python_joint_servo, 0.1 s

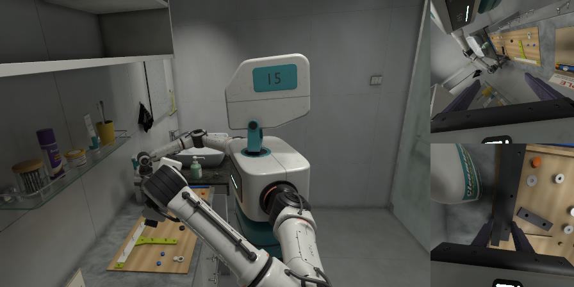R joints 89 59 -101 74 -87 79 121, 518 -440 31, 0 0 -100, -96 28 0, 50. L joints 107 76 -70 110 144 -72 28, 383 168 425, 16 -86 -48, 38 51 -77, 128. Torso joints 378. Base. Camera 296 804 765, -11 -94 -33, -99 13 -7
right.servo_j([1.557, 1.023, -1.757, 1.286, -1.522, 1.381, 2.114])
right.gripper.move(0.050)
left.servo_j([1.862, 1.325, -1.217, 1.921, 2.516, -1.250, 0.484])
left.gripper.move(0.128)
torso.move(0.378)
base.move(0.000, 0.000, 0.000)

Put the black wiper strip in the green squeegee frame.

right.servo_j([1.597, 1.029, -1.742, 1.302, -1.519, 1.435, 2.124])
right.gripper.move(0.040)
